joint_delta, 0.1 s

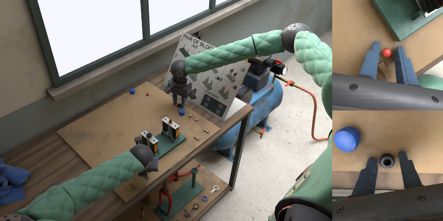R joints 86 49 -109 85 89 -67 -64, 853 -374 27, 0 1 -100, 98 19 0, 33. L joints 86 38 -114 116 -126 46 -136, 688 26 29, 29 -34 -89, -76 -65 0, 24. Torso joints 641. Camera 86 550 1050, 51 -55 -66, -74 -67 -1

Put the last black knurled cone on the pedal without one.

R500500500500501500499467 L500500500499501500499476
